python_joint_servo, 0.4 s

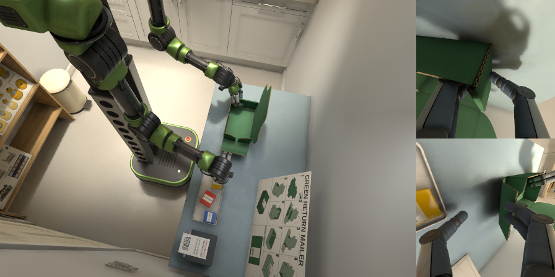R joints 17 2 89 5 -87 -106, 483 -236 966, 8 68 -73, -6 73 68, 64, tips 0 -41 145, 12 39 146, -12 40 146. L joints -19 -9 95 -34 -71 -59, 489 123 931, 43 -27 -86, 14 96 -23, 4, tips 0 12 144, 12 -9 144, -12 -8 144. Torso joints 835. Base. Camera 475 -634 2105, -8 40 -91, 97 22 1
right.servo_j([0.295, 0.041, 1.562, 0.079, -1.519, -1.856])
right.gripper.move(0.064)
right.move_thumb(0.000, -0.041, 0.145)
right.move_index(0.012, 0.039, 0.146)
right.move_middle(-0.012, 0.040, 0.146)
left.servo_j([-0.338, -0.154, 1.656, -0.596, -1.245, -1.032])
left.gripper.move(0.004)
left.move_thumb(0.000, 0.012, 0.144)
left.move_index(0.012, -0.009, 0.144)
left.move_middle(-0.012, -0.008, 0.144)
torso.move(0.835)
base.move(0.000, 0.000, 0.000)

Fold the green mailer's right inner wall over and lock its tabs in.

right.servo_j([0.178, 0.033, 1.510, 0.311, -1.495, -1.771])
right.gripper.move(0.065)
right.move_thumb(0.000, -0.042, 0.145)
right.move_middle(-0.012, 0.039, 0.146)
left.servo_j([-0.336, -0.154, 1.651, -0.593, -1.243, -1.033])
left.gripper.move(0.000)
left.move_thumb(0.000, -0.006, 0.135)
left.move_index(0.012, 0.003, 0.139)
left.move_middle(-0.012, 0.013, 0.132)
